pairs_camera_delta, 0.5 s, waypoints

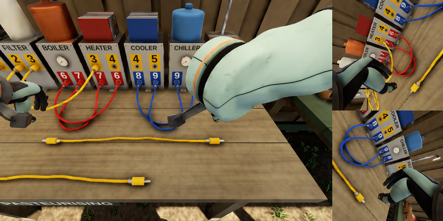R 118 5 346, 35 62 70, 1 -75 66, 22, tips 13 22 104, 18 57 105, 4 57 105. L -319 5 347, -34 62 71, 0 75 -66, 22, tips 13 -22 104, 18 -57 105, 3 -57 105. Base. Head 0 27. Camera 389, 0 -70 -72

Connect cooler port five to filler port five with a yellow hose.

R: position x=+0 y=+49 z=+50 rotation rx=+0.0 ry=-0.7 rz=-0.5 thumb thumb_x=+0 thumb_y=+0 thumb_z=+1 | L: position x=-1 y=+48 z=+50 rotation rx=-0.4 ry=+0.5 rz=+0.6 grip=+1 thumb thumb_x=+0 thumb_y=+0 thumb_z=+0 index index_x=+0 index_y=+0 index_z=+0 | base forward=-1 left=+0 turn_left=+0.0 | head pan=+0.9 tilt=+0.6
